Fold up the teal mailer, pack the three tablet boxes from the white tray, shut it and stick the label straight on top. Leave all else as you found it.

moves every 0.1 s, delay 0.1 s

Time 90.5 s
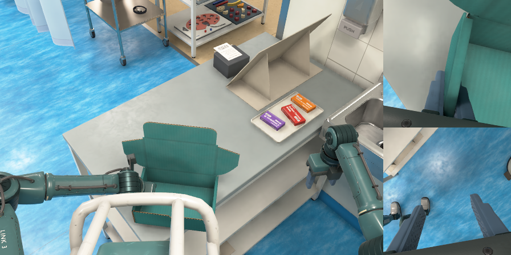C547 R591730407500600500599500516063e599688333 L456747410504590544599502488009e391668357

B516466520
B517465521
B518464522
B518463523
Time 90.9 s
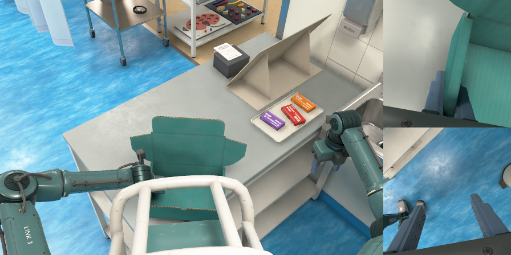C547 R598730422500600500597500522063e613688351 L463747416501590544600502495009e404668359

B518462523
B518462523
B519461524
B519461524
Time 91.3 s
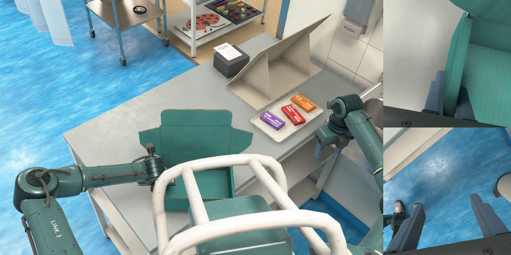C547 R603730436500600500596500528063e621688363 L469747421498590544600501501009e412668361

B519461523
B519461523
B519461524
B519461524
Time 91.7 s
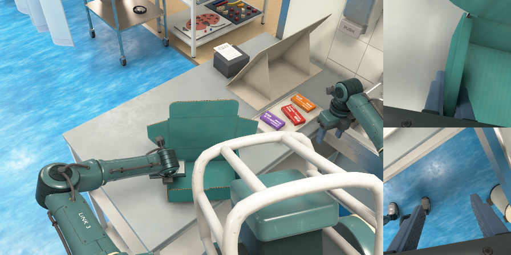C547 R609730453500600500594500535063e632688382 L476747428495590544600501508009e423668364

B519462523
B518463522
B518463522
B517464522
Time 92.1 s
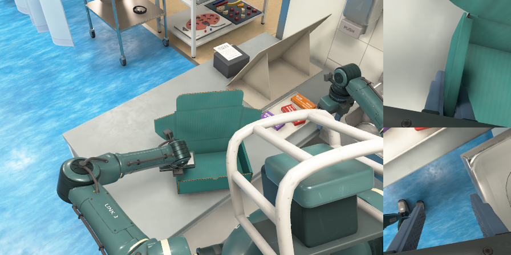C547 R613730472500600500590500543063e642688405 L482747437492590543599501516009e436668369

B517466521
B516468520
B515468519
B514469518
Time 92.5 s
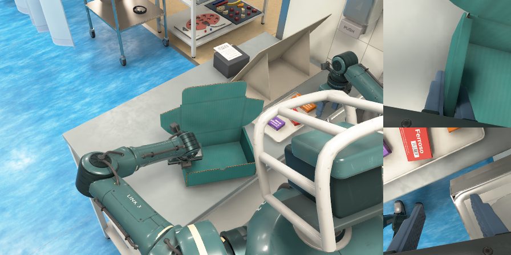C547 R615730487500600500588500548063e649688421 L487747444489590543597501523009e445668372

B514471517
B513474516
B512476515
B510478514
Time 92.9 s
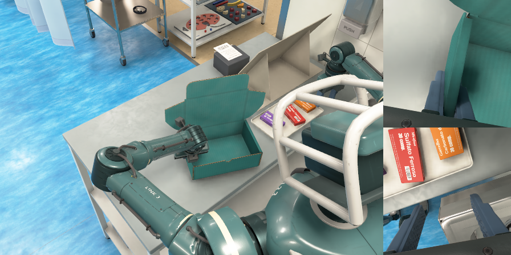C547 R616730499500600500585500553063e653688435 L491747449487590542596502527009e452668376

B509480512
B508482511
B507485509
B506487508
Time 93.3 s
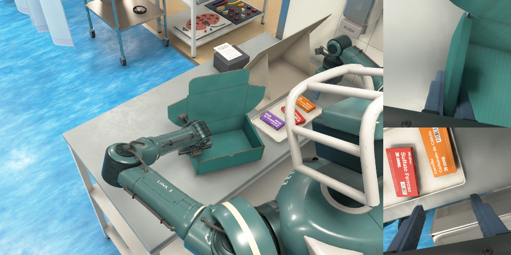C547 R617730508500600500583500556063e656688444 L493747453485590541595502531009e457668379

B505490506
B504492505
B503495503
hold
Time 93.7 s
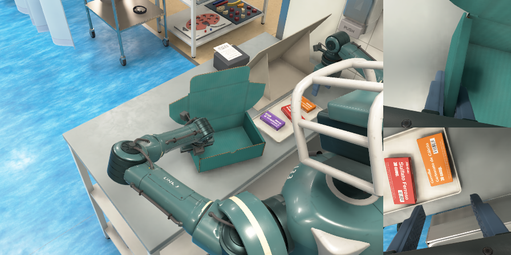C547 R617730511500600500582500557063e656688448 L494747455484590541595502532009e458668380

hold
hold
hold
hold
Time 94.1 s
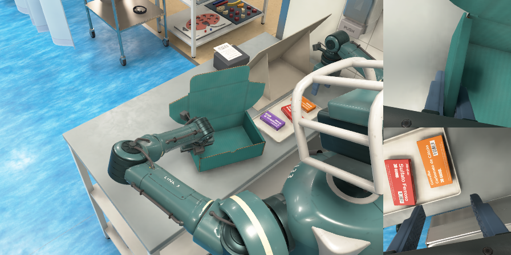C547 R616730512500600500582500557063e656688449 L494747456484590541594501533009e459668380

R491513508500499500497 L500513500500500498500
R482525516500499500496 L500524500500500497500
R478531519500499500500 L499518500
R480528517500499500500
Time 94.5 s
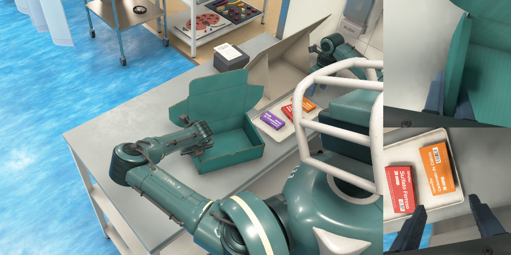C547 R611737516500600500581500558059e647691452 L494753456487591540595499533009e459671380

R489517510500499500500 L500501500
R496505504
hold
hold
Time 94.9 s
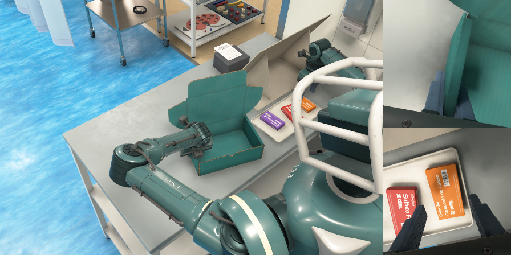C547 R607743520500600500581500559059e642691453 L494753456487591540595499533009e459671380

R499515501
R497530501
R498531500
R500521500
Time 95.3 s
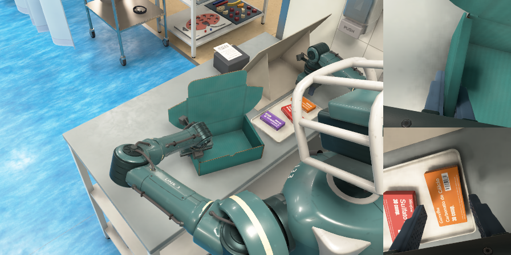C547 R607751520500600500581500559059e640695453 L494753456487591540595499533009e459671380

R500510500
hold
R500501501500500500482
hold
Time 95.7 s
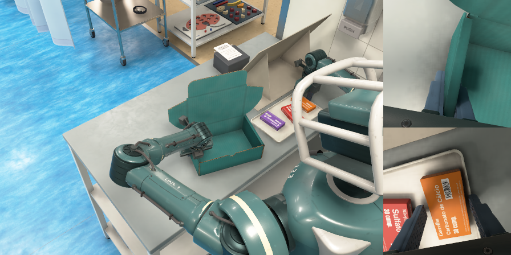C547 R607755520500600500581500559058e640696452 L494753456487591540595499533009e459671380

hold
R499501499
hold
hold
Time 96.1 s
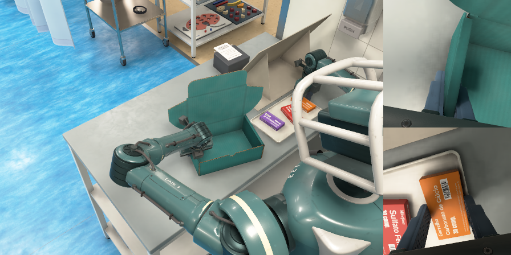C547 R607755520500600500581499559047e640696452 L494753456487591540595499533009e459671380

hold
R499483500
R499464500
R500452500
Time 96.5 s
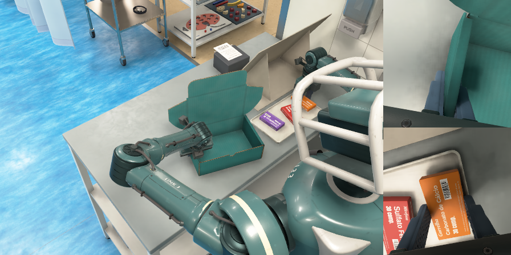C547 R606750520500600500581500559047e640695452 L494753456487591540595499533009e459671380

R499455496500501500500
R491469481500505500500e515493498
R481486462499509500500e521503493
R471495444499512500500
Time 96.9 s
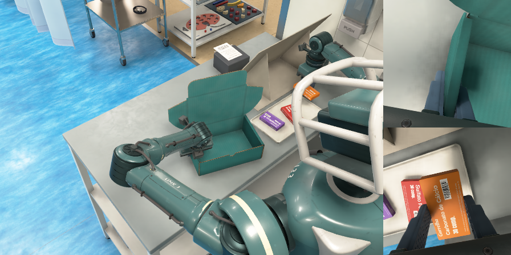C547 R602733512500600501585500553047e647690452 L494753456487591540595499533009e459671380

R462496434499514500500
R456497432499513500500e503509496
R451498436499511501500e494499503
R449498449498506501500e480494509
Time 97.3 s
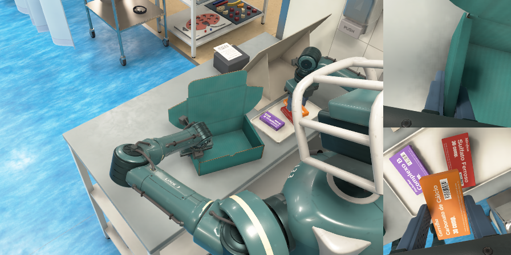C547 R584731484500600502593499536047e650693450 L494753456487591540595499533009e459671380

R446497462498503500500e467490513
R443496474499501500500e457494512
R438497479e449491511
R434500478e444492507
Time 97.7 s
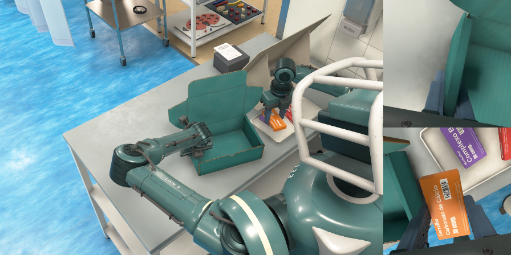C547 R559730471500600500594500534047e632690455 L494753456487591540595499533009e459671380

R435503476e443496501
R443510479e448502496
R454517487e458505493
R468530497
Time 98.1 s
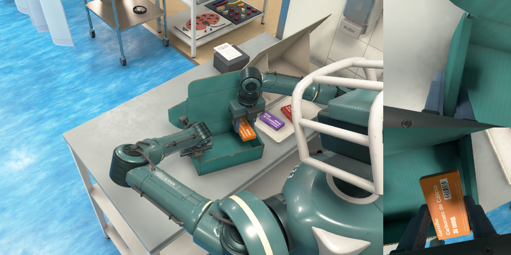C547 R535734463501600500594499534047e609690455 L494753456487591540595499533009e459671380

R481539504
R492529504
hold
hold
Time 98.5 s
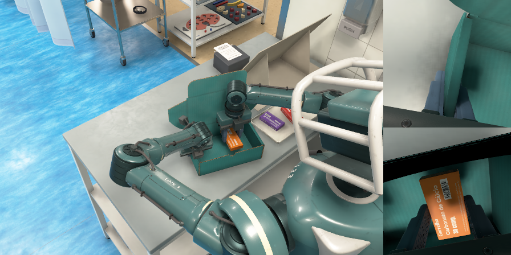C547 R530744464500600500594500534047e604694452 L494753456487591540595499533009e459671380

hold
hold
hold
R500516502
R500531502
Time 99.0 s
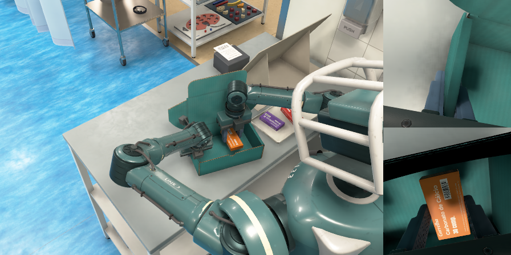C547 R530745464500600500594500534047e605695452 L494753456487591540595499533009e459671380

R500529501
R500517500500500500512
R500508500
hold
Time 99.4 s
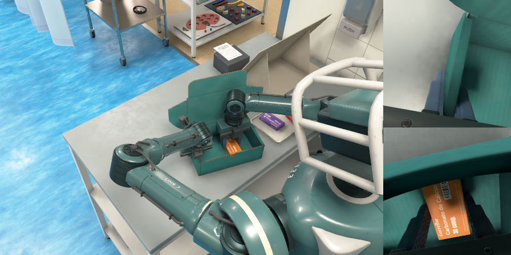C547 R530754464500600500594500534047e604699451 L494753456487591540594499533009e459671381

hold
hold
hold
hold
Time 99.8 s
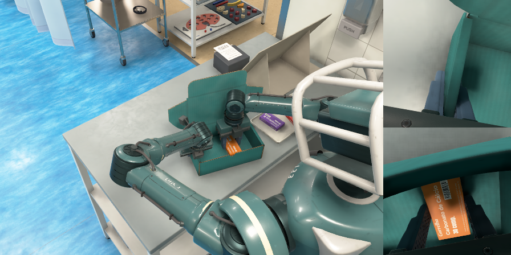C547 R530756464501600500594500534055e604699450 L494753456487591540595499533009e459671380

hold
R499496500
R499482500 L500501500
R500464500
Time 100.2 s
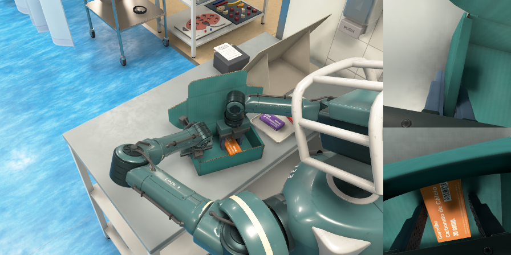C547 R530754464500600500594500534059e604698451 L494753456487591540595499533009e459671380

R508449497e509477510
R518446495e518477511
R533459503500500500500e531483511
R546478513
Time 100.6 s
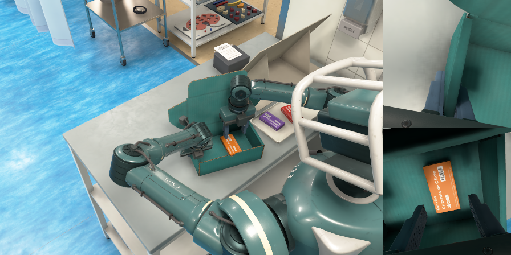C547 R533736463500600500594500534059e608691454 L494753456487591540595499533009e459671380

R556492520
R559498522
R561501521
R560503520
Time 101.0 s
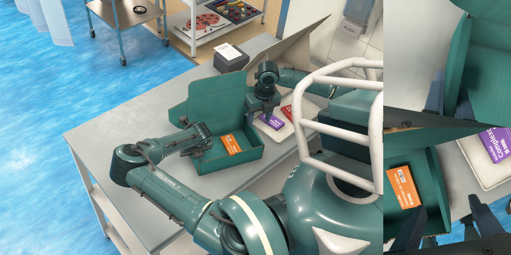C547 R559730472500600500594500534059e635689455 L494753456487591540595499533009e459671380

R554505522
R549506527500499500503e538494490
R542510535500498499500e526495492
R535515543500497499500e512497496
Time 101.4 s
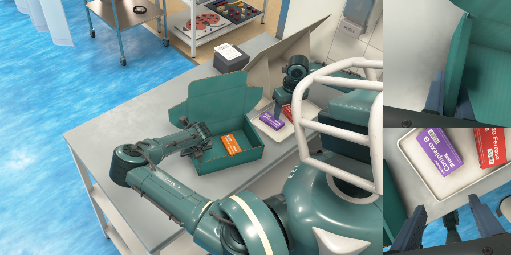C547 R582732482499600500594501535062e652687451 L494753456487591540595499533009e459671380

R527520551500496500500
R520520553500495500500
R510513534
R502504512
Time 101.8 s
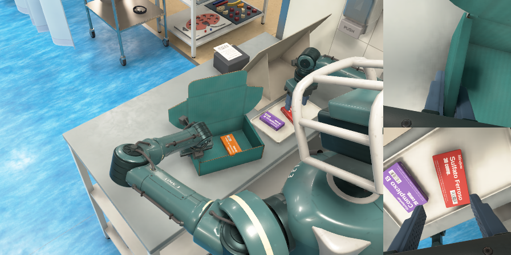C547 R593740503500600499591501541062e649688452 L494753456487591540595499533009e459671380

hold
hold
hold
hold
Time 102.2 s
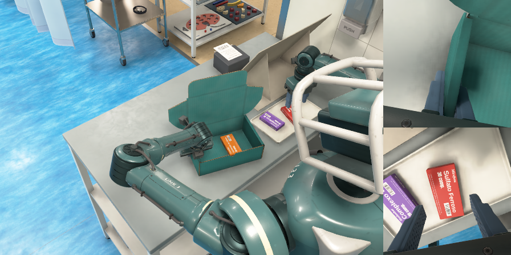C547 R593740504500600500591500541062e649688452 L494753456487591540595499533009e459671380

R500520498
R500538497
R500537499
R500525500501500500479
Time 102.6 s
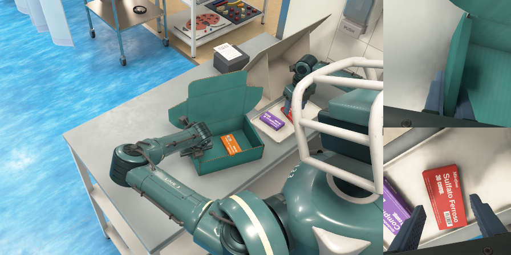C547 R593751503500600499591500541062e648691451 L494753456487591540595499533009e459671380

R500513500
hold
hold
R500497500
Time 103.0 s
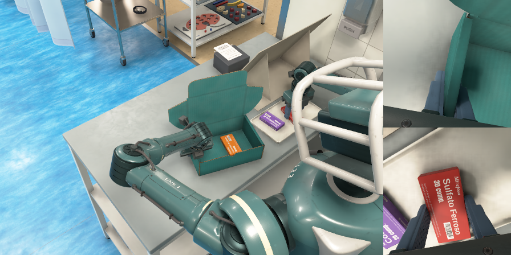C547 R593755503500600500591500541047e648694451 L494753456487591540595499533009e459671380

R500483500
R500467501
R500455501e503480505
R499452497
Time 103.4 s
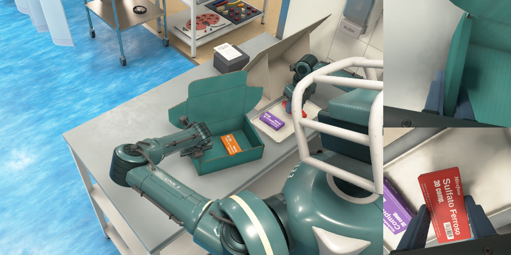C547 R593743504500600501591500541047e649689452 L494753456487591540595499533009e459671380

R490464477499502500500
R479481456499504500500
R469491444500505500500
R460494442499504500500
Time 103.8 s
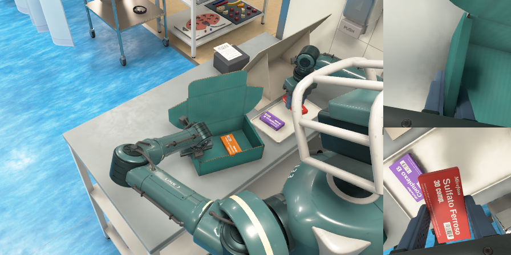C547 R585732488500600501593500536047e652687451 L494753456487591540595499533009e459671380

R453496455499503500500
R447497470499501500500e460502511
R445497480
R442497482
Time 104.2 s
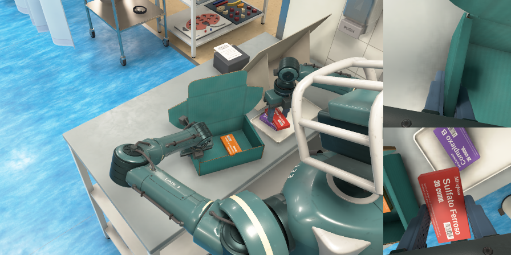C547 R566730474500600500594500534047e641688454 L494753456487591540595499533009e459671380

R439501479
R440505477
R447511480
R460517489
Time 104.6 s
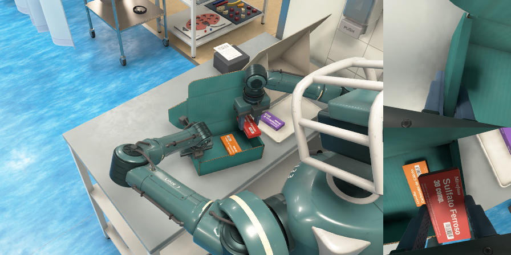C547 R541731465500600500594500535047e617689456 L494753456487591540595499533009e459671380

R473529498
R484537504e486512493
R492527505e494507496
hold
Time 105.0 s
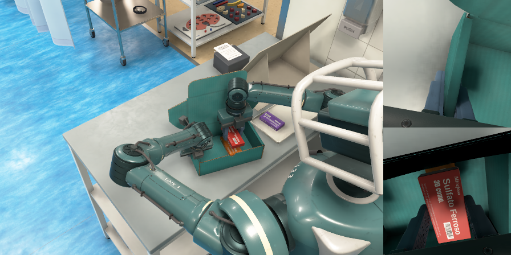C547 R530744464500600500594500534047e604694452 L494753456487591540595499533009e459671380

hold
hold
hold
hold
R501512500
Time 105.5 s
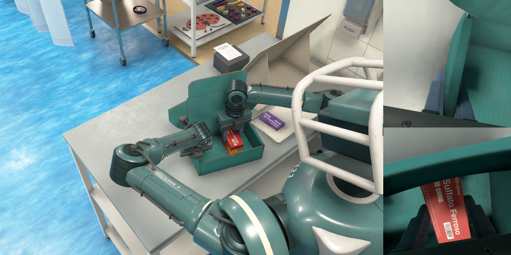C547 R530744464500600500594500534047e605694452 L494753456487591540595499533009e459671380

R501522500
R500520500
R500511500500500500512
hold
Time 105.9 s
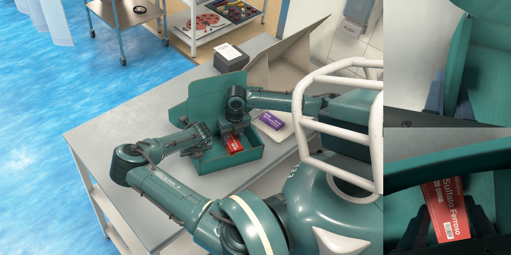C547 R530751464500600500594500534047e605697451 L494753456487591540595499533009e459671380

R500502500
hold
R500497500
R499482500
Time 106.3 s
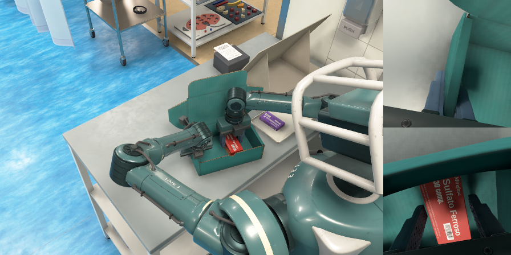C547 R530752464500600500594500534059e605697451 L494753456487591540595499533009e459671380

R500465500
R511456497
R525455496
R540468506e537485511
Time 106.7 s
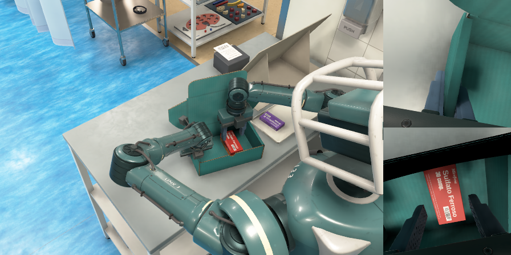C547 R533736463500600500594500534059e610691454 L494753456487591540595499533009e459671380

R552483517
R559494523
R561499523
R564502523
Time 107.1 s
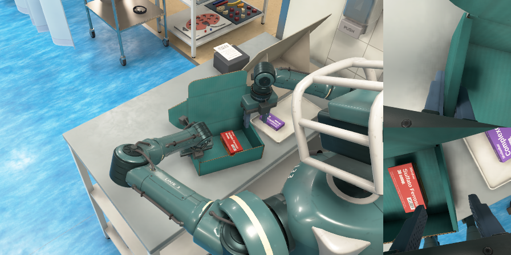C547 R552729469499600501594500534059e626688456 L494753456487591540595499533009e459671380

R562504522
R544507520500496499500
R520510522500490499503
R492520536500478499500
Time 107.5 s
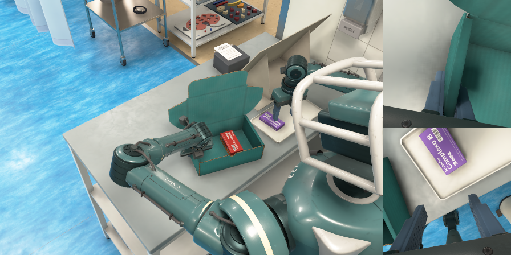C547 R577731479499600500593500537059e648688452 L494753456487591540595499532009e459671380

R476528548500468500500e460501510
R479521536500475500500
R492507514
hold
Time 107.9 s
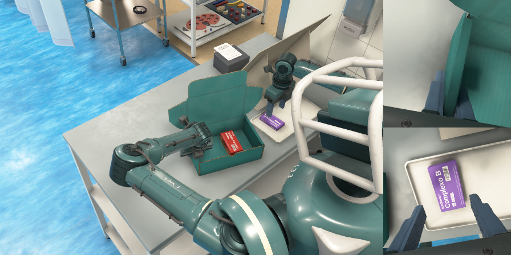C547 R572740495500600499574501568062e636689455 L494753456487591540595499533009e459671380

R499500500501500500500
R499502500
R500517501
R501535502
